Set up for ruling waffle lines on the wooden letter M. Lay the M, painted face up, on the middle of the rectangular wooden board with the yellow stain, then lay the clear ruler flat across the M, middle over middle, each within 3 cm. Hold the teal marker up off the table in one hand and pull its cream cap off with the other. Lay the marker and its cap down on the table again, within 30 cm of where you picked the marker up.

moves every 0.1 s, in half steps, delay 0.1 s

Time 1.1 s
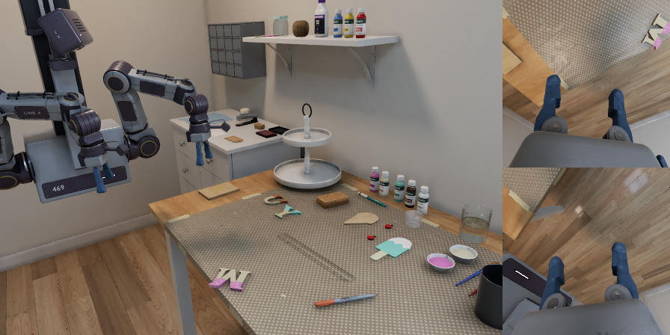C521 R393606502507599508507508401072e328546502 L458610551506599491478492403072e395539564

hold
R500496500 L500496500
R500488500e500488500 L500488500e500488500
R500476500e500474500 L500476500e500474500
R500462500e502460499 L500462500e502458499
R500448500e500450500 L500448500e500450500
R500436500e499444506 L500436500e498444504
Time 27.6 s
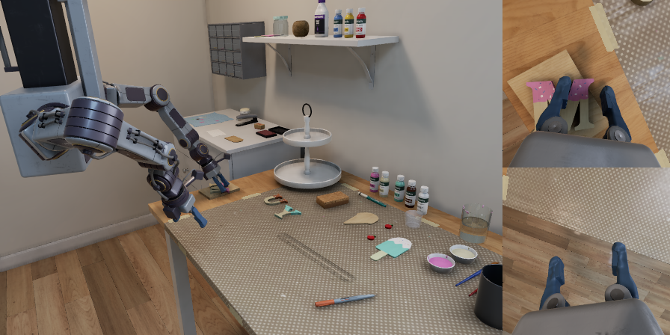C521 R454627481519590539590500457072e432540414 L466665621552585492484500401044e407567619

L504450433503532508500
L505468416503542508516
L506480406503546508500
L505488404503548508500
L506490406502548506500
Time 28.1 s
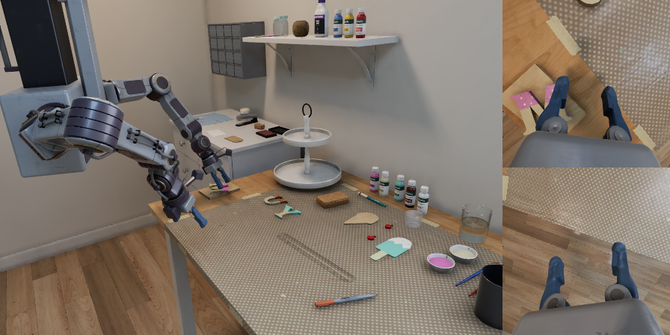C521 R454627481519590539590500457072e432540414 L467657606544588482460501408053e409557618

L506490406500548504500
L506490406499548503500
L505490404497548502500
L505490404496548500500
L506490406496548500500
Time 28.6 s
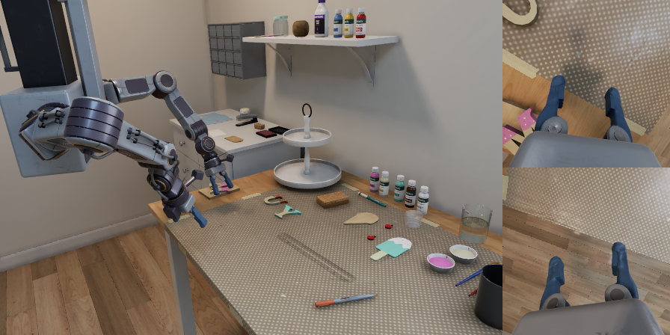C521 R454627481519590539590500457072e432540414 L468655587533589469431500427060e417554611

L506490406494548499500
L506490406493546497500
L503490405492546495500
L504490410491544494500
L504490417491542494500
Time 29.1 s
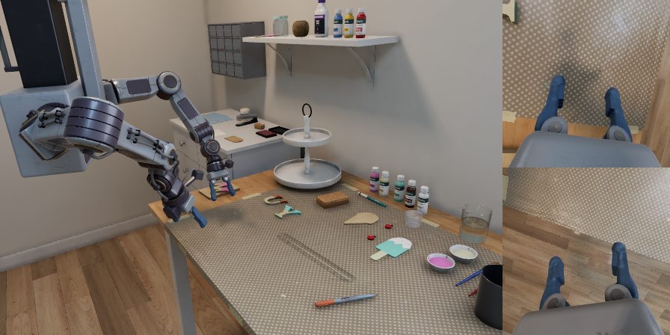C521 R454627481519590539590500457072e432540414 L469653567522587456411499454060e423554603

L504492436492532495500
L502496463
L501498483
hold
hold
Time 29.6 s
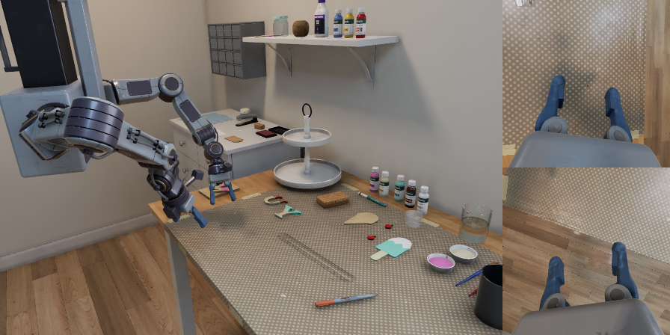C521 R454627481519590539590500457072e432540414 L470652557516585449405500470060e426555597

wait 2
B502496501
B505490503
B509482506
B513475509
B516468512
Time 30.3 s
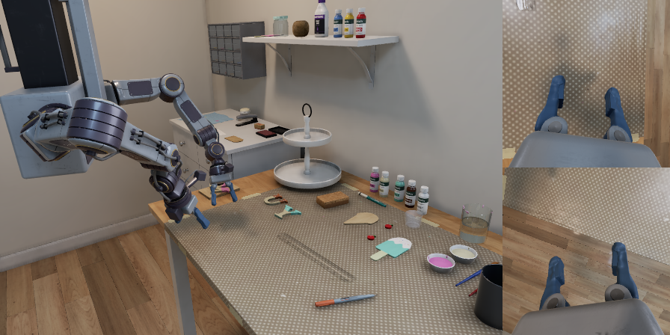C521 R457628478518590540590500457072e435540411 L471651554516585449405500469060e428555595

B520462514
B523457516
B525452517
B527447519
B530442521
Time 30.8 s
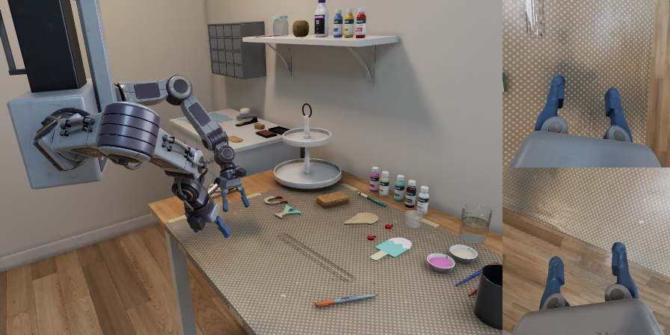C521 R473627465516590540593500462072e454540396 L483651542519585450407500464060e437555579

B532439522
B533437523
B534436523
B534435524
B534435523
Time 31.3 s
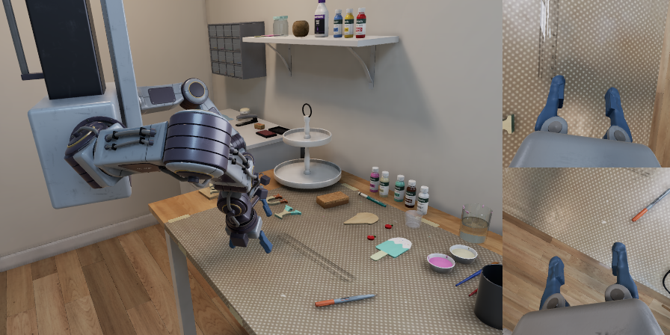C521 R498628445513590542595500470072e486540375 L503652522523585452410500457060e454555556

B534436523
B533438523
B531441522
B529444520
L498500501 B527448519
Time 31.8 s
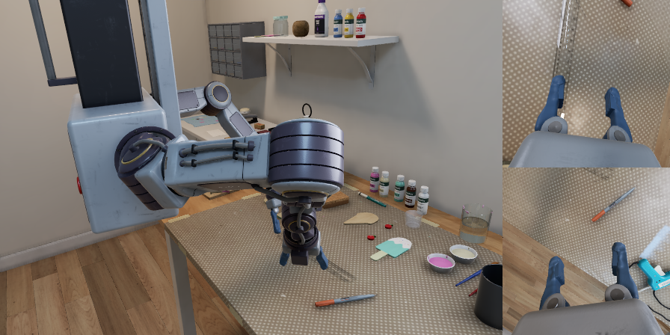C521 R527627427510590543598500478072e520540356 L525651504527585454414500449060e473555534

B525452517
B522458515
B519464513
B515470511
B511477509
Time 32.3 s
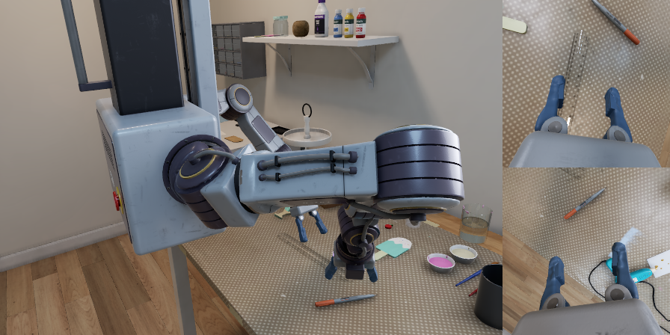C521 R549627415507590543599500484072e546540344 L542651492530585456417500444060e488555519

B508484506
B504492503
hold
hold
L511524488500500500460
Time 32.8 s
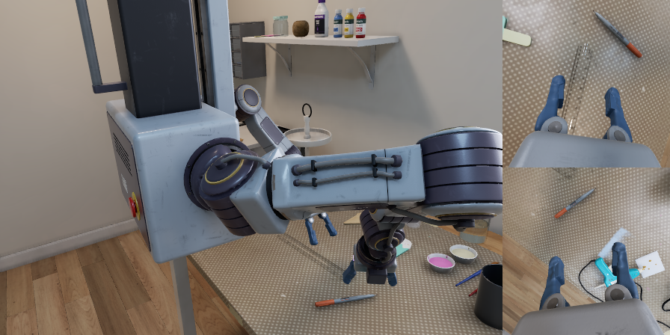C521 R555627412506590543599500486072e554540341 L547651489530585456418500443060e493555514

L528548473
L540572458500502500500
L542584454
L536580460
L525572469
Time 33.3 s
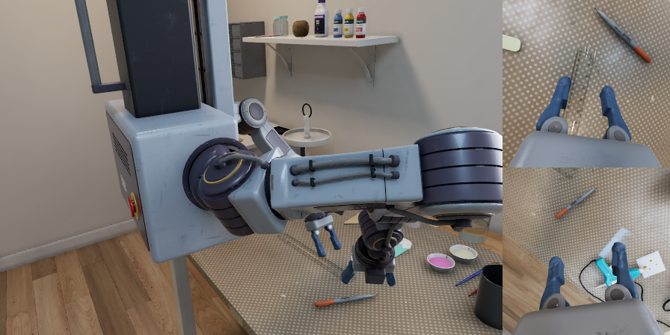C521 R555627412506590543599500486072e553540341 L551661484530585456417499444040e497566509

L515556483
L507542493
L503524498
L500512500
hold
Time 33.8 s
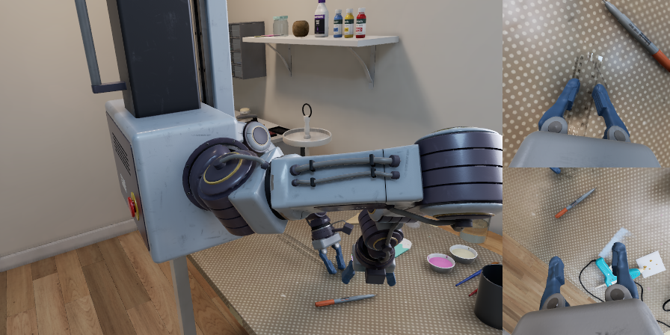C521 R555627412506590543599500486072e553540341 L555672480530584456417500444019e498578501

hold
L484508501501490502500
L467508500501478502500
L445508500501464502500
L427508497499456503500
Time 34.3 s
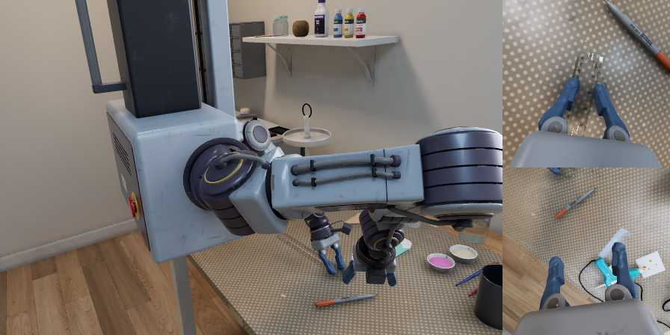C521 R555627412506590543599500486072e553540341 L554672480533584458420501440020e498577503

L419508492499452503500
L417508489498450504500
L418506484499450503500
L419506481498448504500
L420508475499448503500
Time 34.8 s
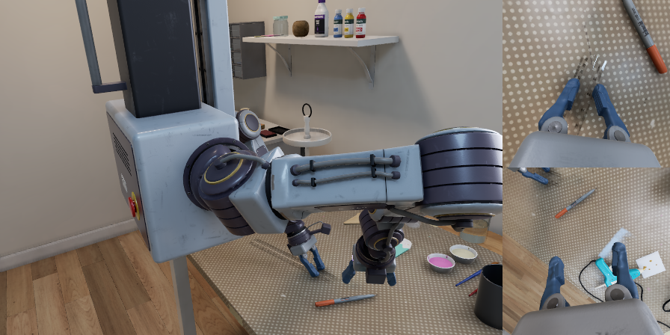C521 R555627412506590543599500486072e553540341 L540672479545584470444501417020e491572513

L422508471498448504500
L425508465499450503500
L426508459498450504500
L429506455499450503500
L431506452499450503500
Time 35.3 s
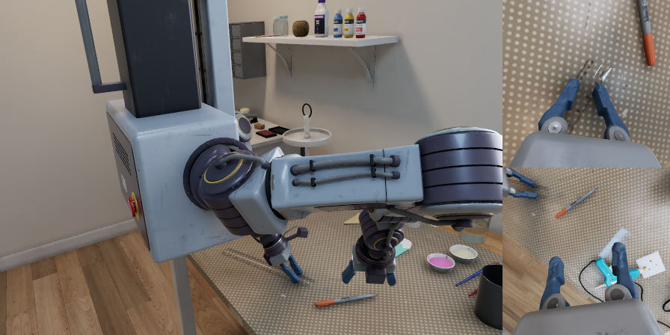C521 R555627412506590543599500486072e553540341 L525672474553584488476501403020e485576517

L436506453498454501500
L446504456498458501500
L463492469498472501500
L479478482498488501538
L492460495498506501500
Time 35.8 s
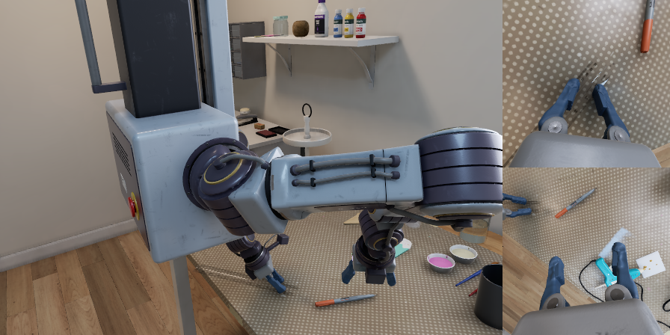C521 R555627412506590543599500486072e553540341 L513672465554584504507500400020e483586514

L495450503499522503500
L495454508499534503500e507440526
L494462506501542502500
L497474507500542500500
L497480507499538498500
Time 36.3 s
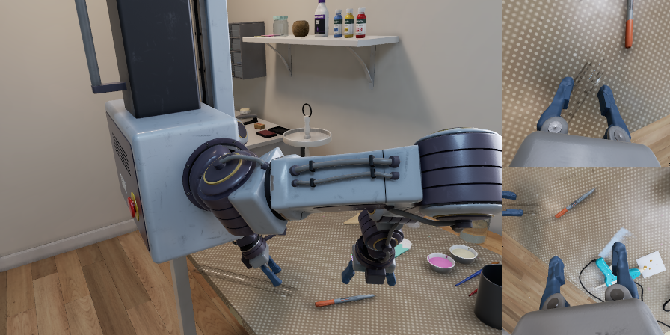C521 R555627412506590543599500486072e553541341 L511663465553585496493500400041e483577518

L498490504499526498500
hold
L500498500
hold
hold
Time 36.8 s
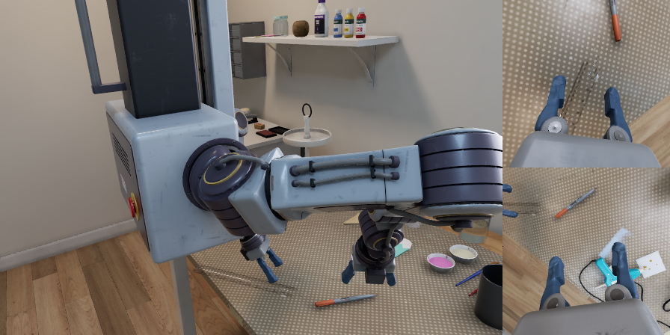C521 R555627412506590543599500486072e553541341 L511661466552585487475500403058e483572520

hold
B497500504
B486503515
B470507530
B456510543
B447512552
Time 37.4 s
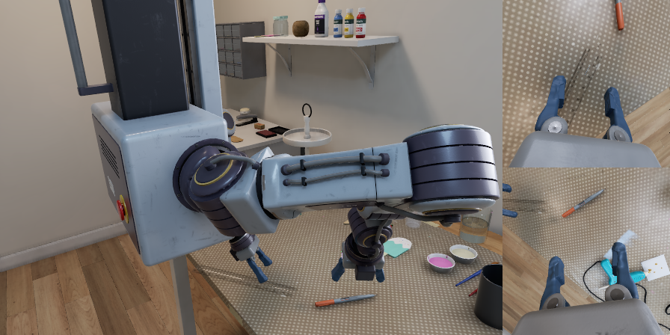C521 R547627415504590543600500492072e551540343 L501661467552585490481500402058e473572519

B443512556
B446512553
B455510545
B468507532
B484503517
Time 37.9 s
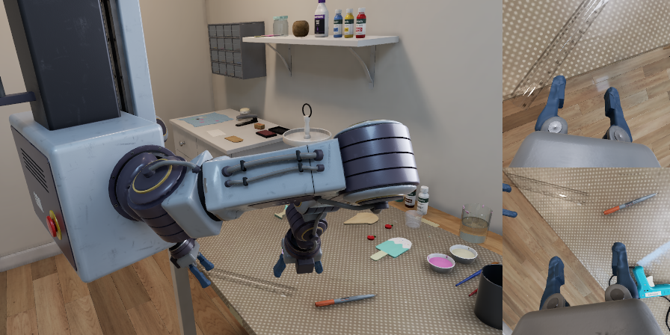C521 R519628422496590543600500510072e536540353 L463661464553585500499500400058e427572511

hold
hold
hold
hold
hold
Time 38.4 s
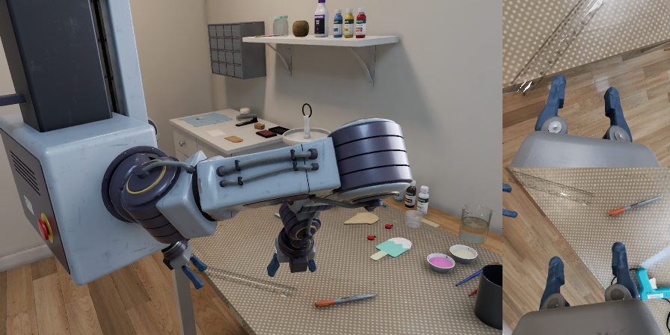C521 R517627423495590543599500511072e534540354 L461661464553585500501500400058e420572509

hold
L519506514501510502462
L539512527500522504500
L561516544500534504500
L570520550500542504500
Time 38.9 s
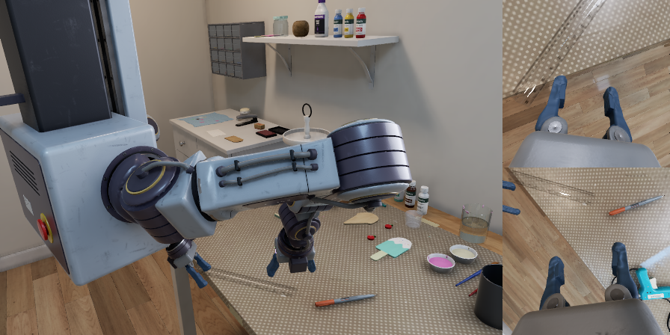C521 R517627423495590543599500511072e534541354 L465662466552585497494500400052e421570509

L575522554500544504500
L574526552500544504500
L565530546501538502500
L550536537500530500500
L528538522500518500500
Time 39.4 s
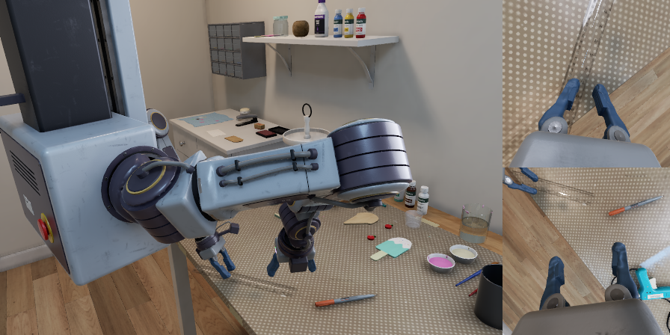C521 R517627423495590543599500511072e534540354 L479667476547586483465500406020e428567507

L516534511500510500500
L507524503
hold
L498508501500500500500
hold
hold
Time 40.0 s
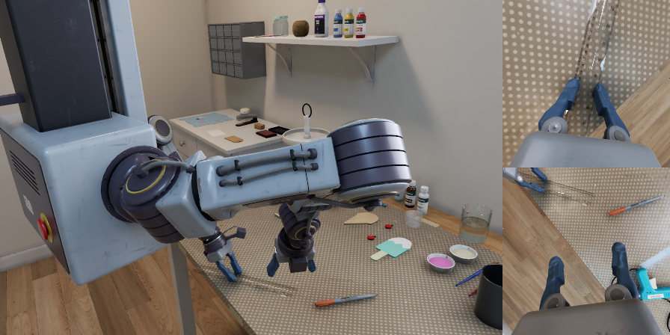C521 R517627423495590543599500511072e534540354 L482672479546586479459500409020e431571504

L501508483500488500500
L502508466500476500500
L504508443500464500500
L504508429498456501500
L504508421498450501500
L504508421498450501500
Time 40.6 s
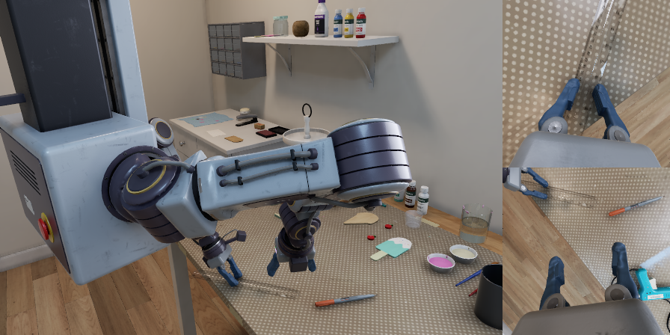C521 R517627423495590543599500511072e534541354 L483672473549586488474501403020e432573503

L502508425498452501500
L501504435498458501537
L499490453498470501500
L493474474
L469454489500496500500
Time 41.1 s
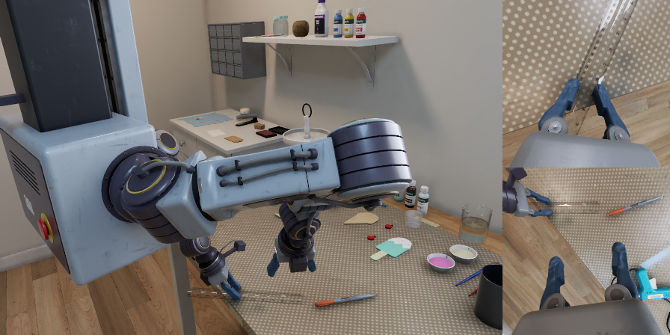C521 R517628423495590543599500511072e534541354 L484672459550586503505500400021e436580497

L444444498500504500500
L417454496500506500500
L409470495500508500500
L431486497
L461494499
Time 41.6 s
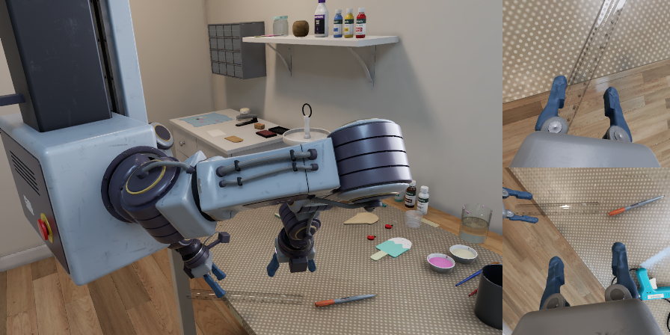C521 R517627423495590543599500511072e534541354 L473663458551586502505500400057e431575503

hold
hold
hold
L487512509500512500500
L475524521500524500500
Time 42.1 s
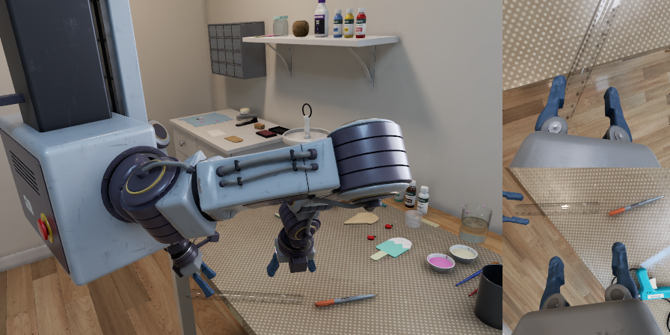C521 R517627423495590543599500511072e534540354 L468662458551586502503500400057e428575504

L470544527500530500500
L473556524500528500500
L484560515
L492554505
L497536502
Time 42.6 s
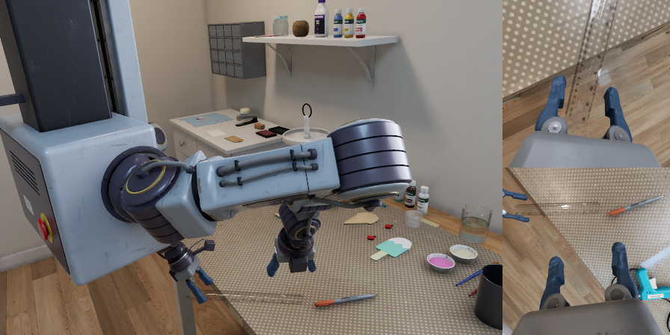C521 R517627423495590543599500511072e534540354 L463672462550586493486500401057e426576505

hold
hold
L500502500500500500460
L500500500500500500460
L500500500500500500460
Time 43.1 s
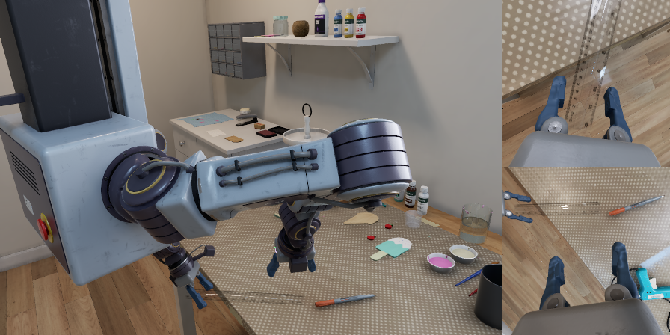C521 R517627423495590543599500511072e534540354 L463675462550586493486500401056e426579504

L500500500500500500460
L500500500500500500460
L500500500500500500490
L500500500500500500490
L500500500500500500490
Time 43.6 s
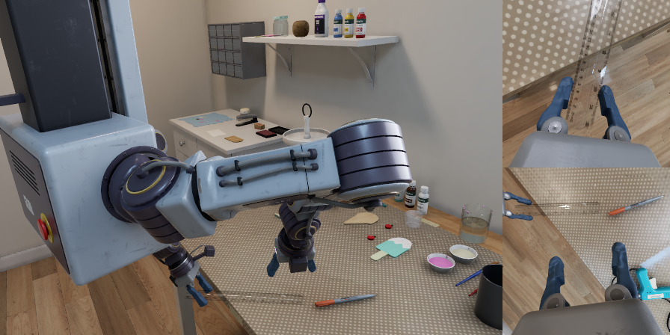C521 R517627423495590543599500511072e534541354 L463675462550586493486500401038e426579504

hold
hold
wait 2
L500486500
L500468500
L499442506
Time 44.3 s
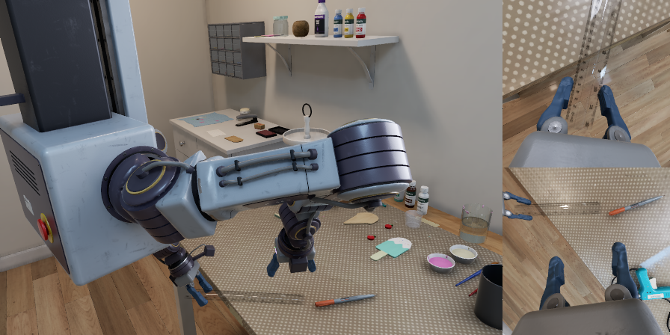C521 R517627423495590543599500511072e534541354 L463674462550586493486500401038e426579504

L493422512e488434526
L479410535500496500500
L467410559498490501500
L452428588498486501500
L441452604499482503500
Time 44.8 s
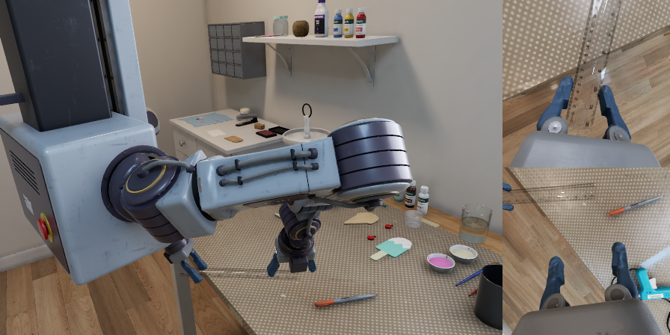C521 R517627423495590543599500511072e534540354 L459658468550586494489500401038e422566510

L436472615501482502500
L434482619501480502500
L432488620500480500500
L432490620500480500500
L432490620500480500500
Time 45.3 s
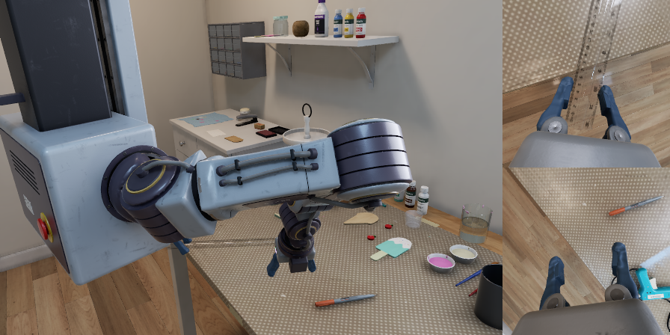C521 R517627423495590543599500511072e534540354 L446653492549587501502500400038e400553515

L432490620501480502500
L432490620501480502500
L433490621501480502500
L433488621500480500500
L433488621502482499500
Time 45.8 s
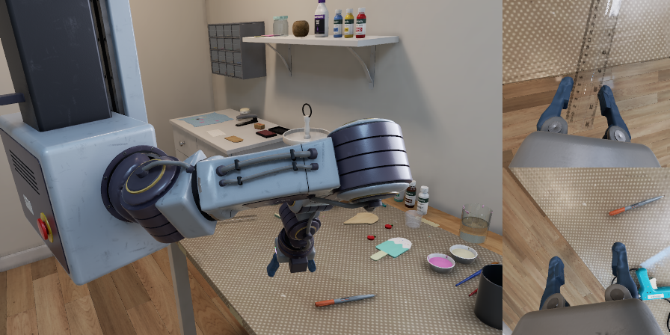C521 R517627423495590543599500511072e534540354 L433650517548587507516500401038e382547513

L431488623502482499500
L431490623502480499500
L431488623502480499500
L434488619502480499500
L438488611502482499500
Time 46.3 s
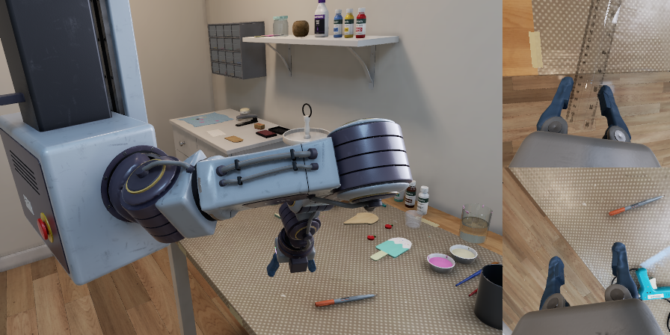C521 R517627423495590543599500511072e534540354 L419648542548587514529499404038e374546511

L445490599502484499500
L462494567
L481496536
hold
L499500503
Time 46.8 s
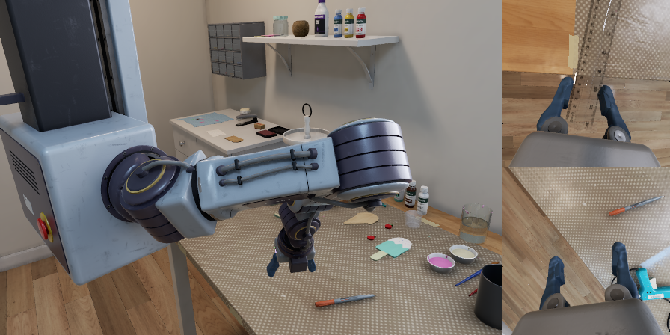C521 R517627423495590543599500511072e534540354 L410646557547586518536500407038e373550511

hold
hold
hold
hold
L503500501
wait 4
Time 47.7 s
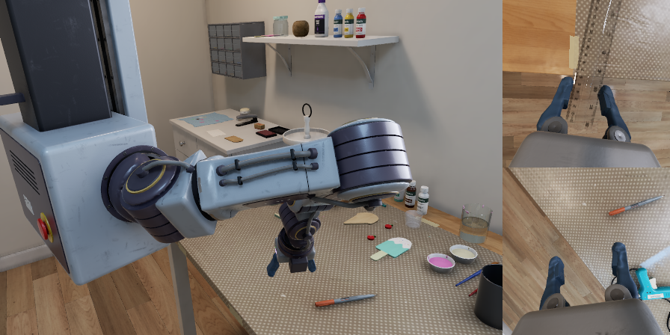C521 R517627423495590543599500511072e534540354 L410647557547586518536500407038e373550511

B502499501
B507497504
B515495508
B523492513
B531490518
B538487522
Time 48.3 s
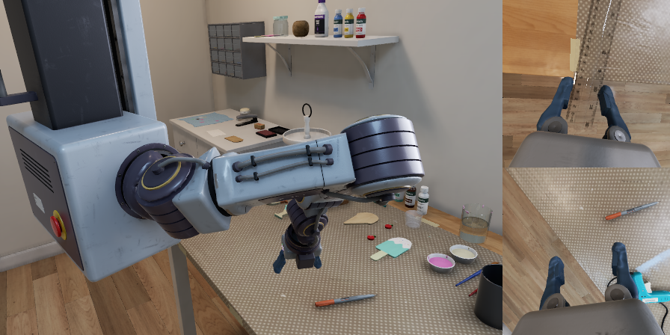C521 R522628427494590543599500514072e540540359 L412647559547586519538500408038e376550512

B544485526
B550483529
B555482532
L501500502 B560480535
B564479537
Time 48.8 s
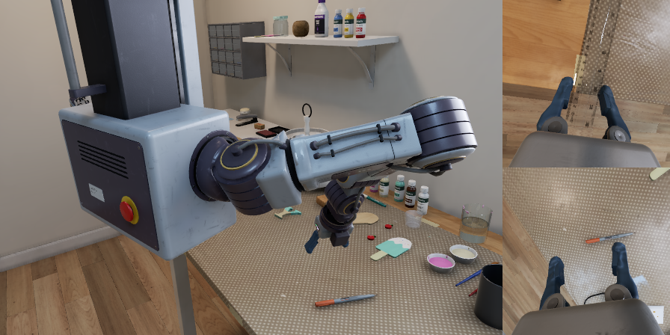C521 R542628446490590542597500523072e567540380 L420647567545586524547500412038e389550517

B567478539
B569478540
B570478541
B570478541
B569478540
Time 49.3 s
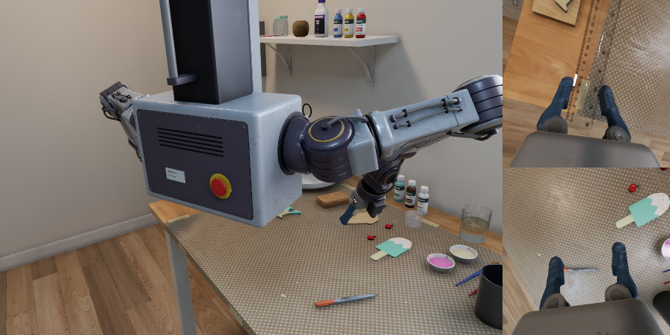C521 R568627478484590540593500537072e602540417 L430647581541586530559500419038e406550526

B567478539
B565479538
B561480536
B557481533
B551483530
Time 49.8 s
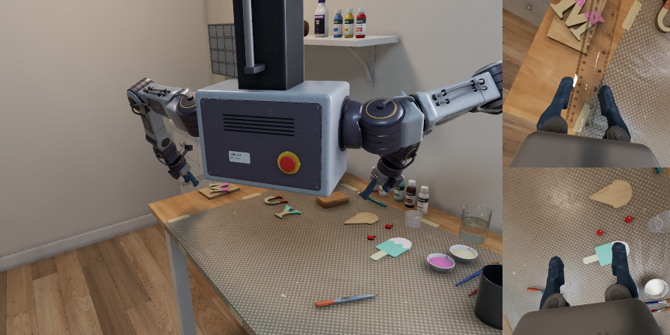C521 R589627514478590538587500550072e631540457 L438647596536586535570500429038e422550538

B545485527
B539487523
B532489519
B525491514
B517494510
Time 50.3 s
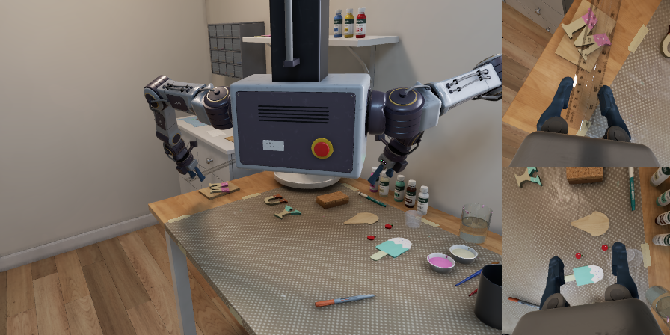C521 R600627538475590536582500558072e647540486 L442647606533586539576500436038e431550547

B509496505
hold
hold
hold
hold
